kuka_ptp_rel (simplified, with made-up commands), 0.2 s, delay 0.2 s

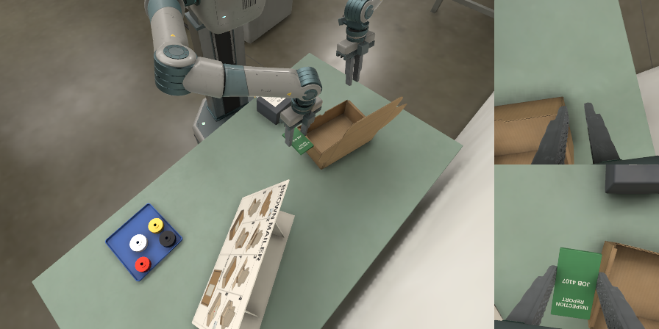R joints 100 22 -109 92 99 -75 62, 632 -82 128, -1 -1 -100, -10 100 0, 58. L joints 108 50 -117 129 75 -70 82, 539 244 131, 26 1 -97, 0 100 0, 24. Torso joints 691. Base. Camera 1050 -484 1000, -42 21 -88, 52 85 -5

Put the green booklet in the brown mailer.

R: PTP_REL {A1 -0.85, A2 -5.96, A3 1.21, A4 -5.92, A5 0.57, A6 -1.25, A7 1.42}
R: GRIP(47.7)
